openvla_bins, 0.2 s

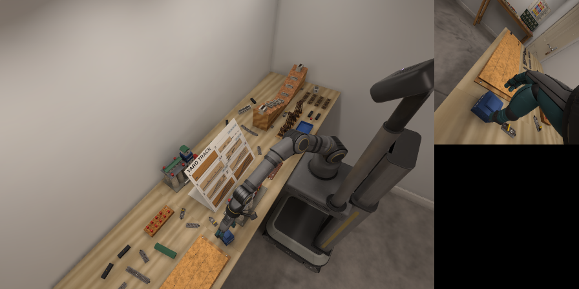R 45 387 969, 9 65 75, -77 52 -36, 61, tips 13 3 105, 18 76 106, 3 77 105. Base. Camera 1091, -8 -65 -76

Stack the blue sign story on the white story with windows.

127 131 131 128 128 128 200 128 128 128 128 128 128 128 128 128 128 128 128
